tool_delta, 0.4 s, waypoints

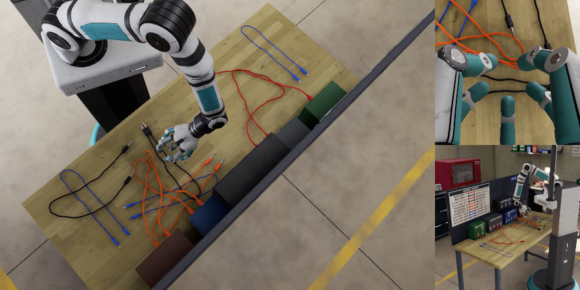R -134 1195 360, -66 70 -28, 1 38 93, 46, tips 0 -31 146, 29 -9 146, 18 25 147, -18 26 147, -29 -10 146. Base. Camera 1351, 4 95 31, 100 -4 0

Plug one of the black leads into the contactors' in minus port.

R524487539466514535499t500500500i500500500m500500500r500500500l500500500 B500500500
